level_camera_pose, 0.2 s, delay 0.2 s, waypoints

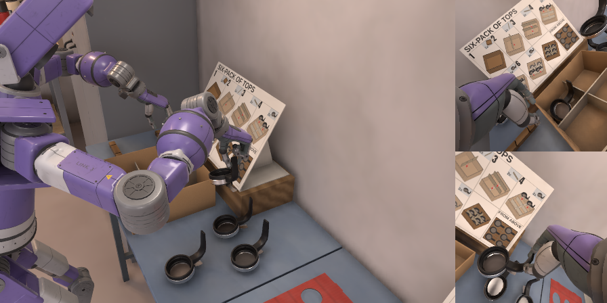R 21 605 900, 1 100 0, 87 -1 49, 7, tips 15 31 124, 16 61 126, 7 45 63, -10 43 56. L -238 670 1228, 3 100 -1, -98 3 -20, 22, tips 15 -28 125, 21 -65 125, 4 -66 125, -12 -66 122. Base. Camera 859, 0 54 84, 100 0 0
R505651475501600500587499549007t500500500i500500500m500500500r500500500 L441667557503600499402503480022t500500500i500500500m500500500r500500500 B500500500

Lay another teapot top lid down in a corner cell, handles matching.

R483651498500600500587500550000t502517495i502483494 L441668557503600499402503480022r500501500 B499500500
